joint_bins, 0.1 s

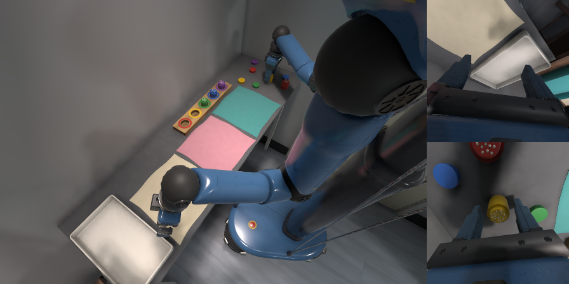R joints 35 3 97 0 -100 -35, 390 -433 35, 0 0 -100, 0 100 0, 58. L joints 47 -12 133 4 -103 -12, 311 444 158, 27 19 -95, -56 83 0, 94. Torso joints 713. Base. Camera 107 490 748, 33 -46 -83, -82 -58 -1

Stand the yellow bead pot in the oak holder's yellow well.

128 128 128 128 128 128 84 128 128 128 128 128 128 255 128 128 128 128
